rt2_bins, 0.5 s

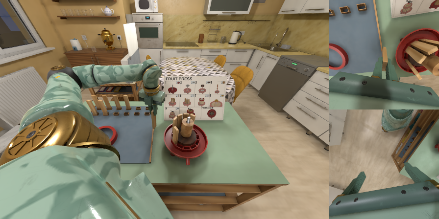R 389 -271 378, 0 0 -100, 0 100 0, 110. L 359 423 193, 0 0 -100, 49 -87 0, 11. Base. Head 50 40. Camera 132 65 564, 49 59 -64, 76 -64 0

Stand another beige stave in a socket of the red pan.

0 128 128 128 128 128 128 0 149 64 133 129 127 187 255 128 128 128 128 128
